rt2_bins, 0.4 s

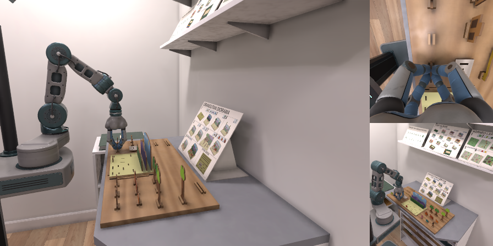R 386 151 48, 0 0 -100, 58 -81 0, 6, tips 0 -14 156, 11 0 156, 0 11 157, -14 0 157. Base. Camera 200 -1030 410, 42 88 -20, 90 -43 1

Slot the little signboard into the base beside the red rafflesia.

0 120 92 159 128 128 128 255 128 128 128 128 128 128 128 128 128 128 128 128 128 128 128
